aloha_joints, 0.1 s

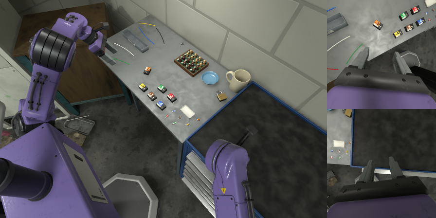R joints 123 61 76 114 63 92 8, 531 -223 212, 46 6 -89, 29 -95 8, 43. L joints 142 -8 -57 108 95 -86 89, 463 456 161, 39 -28 -88, -56 -83 1, 68. Torso joints 749. Camera 276 -250 824, 26 42 -87, 80 -60 -5
[2.480, -0.132, -0.991, 1.878, 1.652, -1.507, 1.553, 0.72, 2.143, 1.058, 1.319, 1.998, 1.105, 1.609, 0.145, 0.46, 0.749]

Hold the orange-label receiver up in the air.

[2.361, -0.165, -0.955, 1.725, 1.608, -1.502, 1.591, 0.69, 2.049, 0.762, 1.321, 1.784, 1.141, 1.646, 0.349, 0.40, 0.749]
